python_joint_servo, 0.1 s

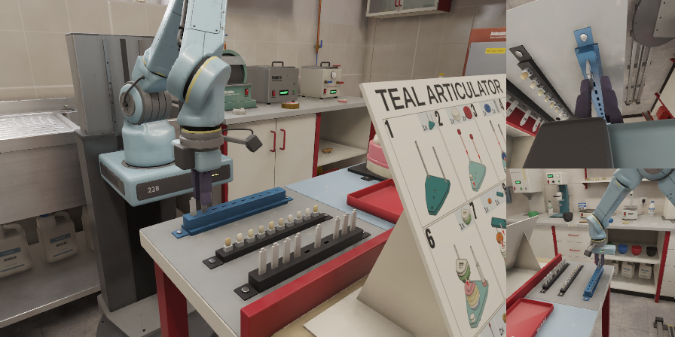R joints -15 38 -36 109 18 51 38, 532 -90 58, -1 0 -100, -100 0 1, 14. Torso joints 531. Base. Camera 997 -347 283, -75 58 -32, 61 79 1
arm.servo_j([-0.265, 0.659, -0.628, 1.909, 0.313, 0.882, 0.669])
arm.gripper.move(0.014)
torso.move(0.531)
base.move(0.000, 0.000, 0.000)

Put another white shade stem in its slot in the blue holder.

arm.servo_j([-0.277, 0.639, -0.649, 1.871, 0.263, 0.948, 0.681])
